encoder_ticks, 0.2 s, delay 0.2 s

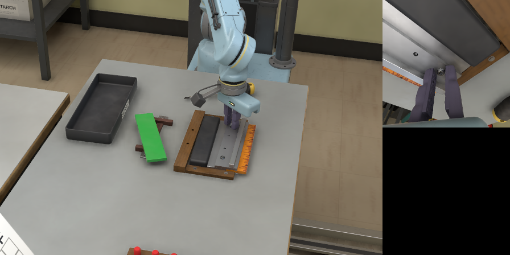R joints 14 29 35 107 -37 59 -128, 522 98 33, 0 0 -100, -59 -81 0, 14. Torso joints 412. Camera 1795 258 903, -80 -16 -57, -21 98 3
2206,2377,2446,3268,1630,2719,590,14,412

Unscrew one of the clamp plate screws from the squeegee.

2102,2350,2310,3271,1725,2694,1113,14,412
